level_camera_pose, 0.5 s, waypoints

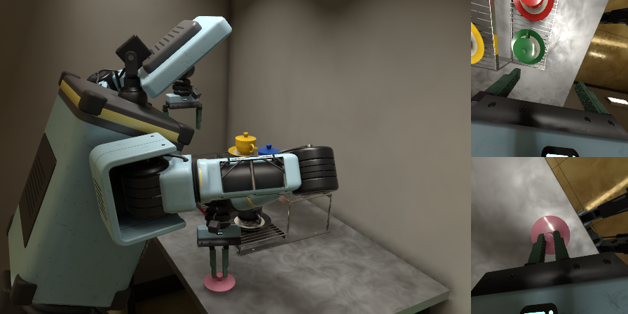R -21 631 916, 6 94 -33, -99 1 -14, 18. L -179 381 1444, 0 100 -1, -89 0 -46, 110. Base. Camera 666, 1 32 95, 100 -3 0
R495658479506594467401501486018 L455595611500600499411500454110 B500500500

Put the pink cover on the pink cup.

R511632505515597480423499436000
